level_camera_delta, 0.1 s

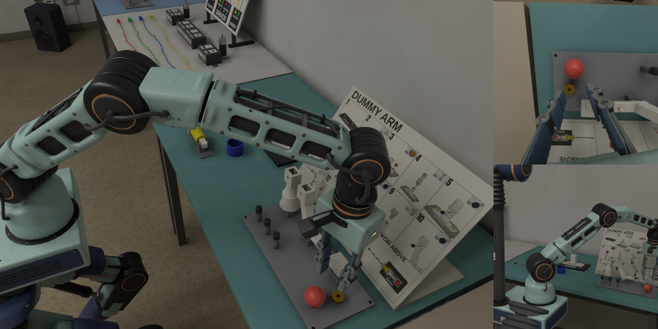R 168 622 432, -1 100 0, -65 -1 76, 40. Base. Camera 716, 0 64 77, 100 0 0

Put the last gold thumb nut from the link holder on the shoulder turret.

R514523494500494499500 B500500500
